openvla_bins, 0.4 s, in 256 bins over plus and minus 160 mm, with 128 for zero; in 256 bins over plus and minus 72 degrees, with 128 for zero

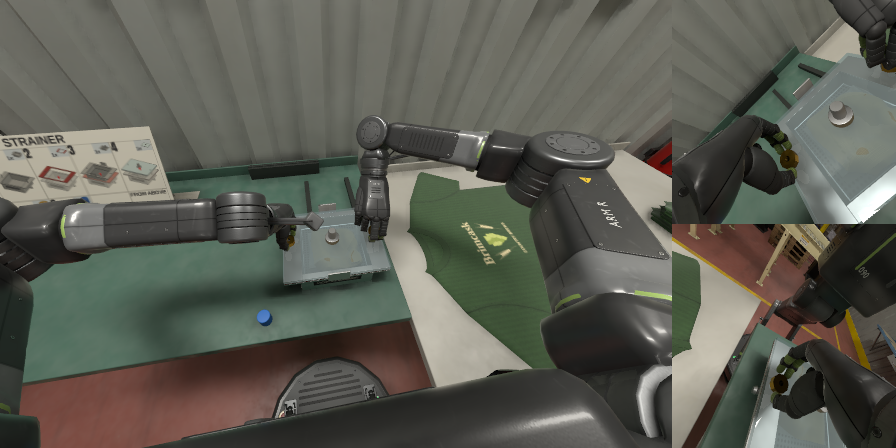R 96 13 567, -2 64 77, -2 77 -64, 28, tips 15 25 124, 24 68 125, 6 68 125, -10 40 66, -21 39 59. L -118 37 546, 1 64 77, -3 77 -64, 27, tips 15 -25 124, 24 -68 126, 7 -68 125, -10 -40 66, -21 -39 59. Base. Head -9 49. Camera 555, 0 -63 -77

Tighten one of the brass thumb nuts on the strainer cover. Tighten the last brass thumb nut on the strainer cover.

128 128 128 128 106 102 34 129 138 125 127 123 126 128 123 126 128 128 127 128 128 128 129 128 127 129 106 102 19 130 114 123 127 135 126 127 134 126 128 128 126 128 128 127 128 128 128 128 128
